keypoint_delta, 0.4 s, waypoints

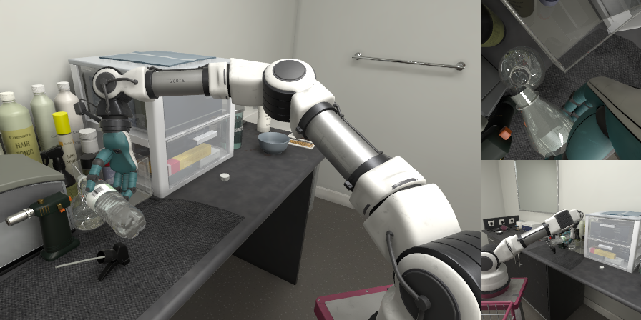R -284 358 564, -17 52 -84, 32 83 45, 48, tips 15 16 124, 20 78 125, 4 79 125, -13 76 121. Camera 479, 2 43 90, 100 -4 0

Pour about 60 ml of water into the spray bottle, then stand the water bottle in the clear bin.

R500498500505513506495489493t503534491i500479496m500488497r501495499
